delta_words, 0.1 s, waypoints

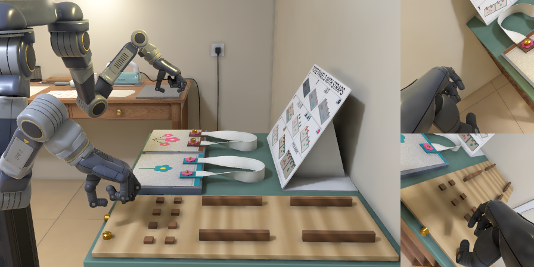R -182 405 781, 1 100 1, 96 -1 29, 14, tips 17 27 107, 17 67 108, 6 43 74, -10 40 66, -22 39 59. L -118 345 1599, 0 100 0, -100 0 5, 30, tips 16 -16 107, 16 -78 108, 6 -44 74, -10 -40 66, -21 -39 60. Base. Camera 473, 0 30 95, 100 1 0

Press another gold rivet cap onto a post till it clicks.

R left 10 down 26 near 34 ccw 1 close 1t500501500i500499500m500500500r500500500l500500500 L right 0 tipaway 0 open 1t500501500i500500500m500500498r500500500l500500500 B500501500
